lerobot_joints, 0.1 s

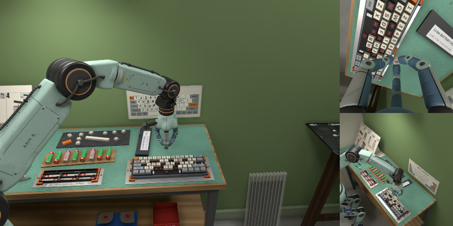R joints 40 37 71 8 64 -51, 447 -381 87, -1 1 -100, 99 14 0, 13, tips 0 -15 147, 11 7 146, -12 8 147. Torso joints 180. Base. Camera -372 -505 716, 86 11 -50, 14 -99 1
{"j1.pos": 40.0, "j2.pos": 37.0, "j3.pos": 71.4, "j4.pos": 7.8, "j5.pos": 63.9, "j6.pos": -51.1, "grip.pos": 9, "thumb_x.pos": 0.0, "thumb_y.pos": -15.3, "thumb_z.pos": 146.9, "index_x.pos": 11.3, "index_y.pos": 6.6, "index_z.pos": 146.1, "middle_x.pos": -12.3, "middle_y.pos": 7.6, "middle_z.pos": 147.5, "t1.pos": 179.5, "forward.pos": 0.0, "left.pos": 0.0, "turn_left.pos": 0.0}

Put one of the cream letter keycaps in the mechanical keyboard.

{"j1.pos": 41.6, "j2.pos": 38.6, "j3.pos": 68.7, "j4.pos": 7.6, "j5.pos": 65.1, "j6.pos": -35.0, "grip.pos": 0, "thumb_x.pos": 0.0, "thumb_y.pos": -10.6, "thumb_z.pos": 144.5, "index_x.pos": 8.1, "index_y.pos": 4.9, "index_z.pos": 144.4, "middle_x.pos": -7.3, "middle_y.pos": 1.8, "middle_z.pos": 144.5, "t1.pos": 179.5, "forward.pos": 0.0, "left.pos": 0.0, "turn_left.pos": 0.0}
